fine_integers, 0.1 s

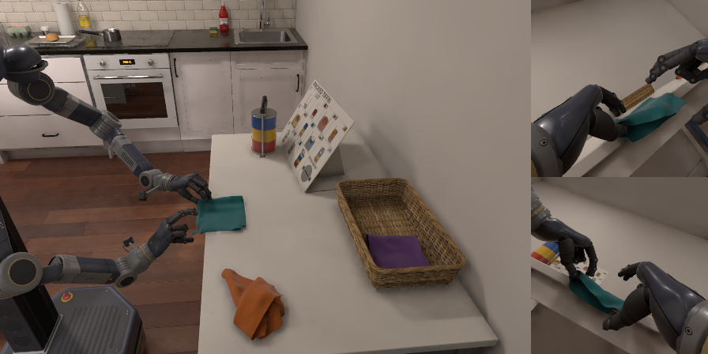R 556 -62 840, 88 42 -21, 19 9 98, 91, tips 15 -6 124, 24 100 125, 7 100 125, -10 40 66, -21 39 60. L 594 44 859, 74 -43 -51, -44 26 -86, 18, tips 15 -31 124, 24 -63 125, 6 -64 125, -10 -40 66, -21 -39 60. Base. Camera 713 -945 1604, 7 83 -55, 100 -8 0
55636,-6160,84037,10814,17131,13874,9136,1467,-642,12413,2396,10008,12539,652,9982,12532,-963,3995,6627,-2099,3872,5968,59399,4389,85932,-11757,20588,-11668,1781,1538,-3093,12449,2367,-6339,12530,644,-6408,12533,-987,-4017,6637,-2100,-3889,5952,0,0,0

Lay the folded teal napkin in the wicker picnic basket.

55630,-6190,84023,10812,17131,13873,9137,1474,-639,12415,2389,10002,12541,644,9947,12528,-968,4001,6624,-2074,3865,5974,59293,4392,85843,-11836,20659,-11634,1112,1538,-3493,12349,2367,-6039,12430,644,-6208,12433,-987,-4017,6537,-2060,-3893,5960,-7,-1,0
